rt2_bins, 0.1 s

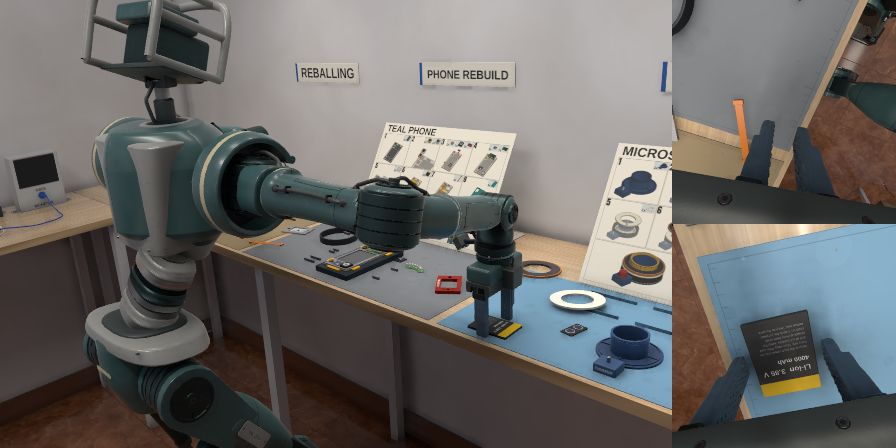R 346 -507 836, 0 1 -100, 100 5 0, 70. L 330 163 905, 0 0 -100, -99 -13 0, 20. Base. Camera -542 -1112 1380, 63 72 -31, 73 -67 -8

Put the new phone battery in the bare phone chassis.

0 128 128 128 128 128 128 182 128 128 128 128 128 128 209 128 128 128
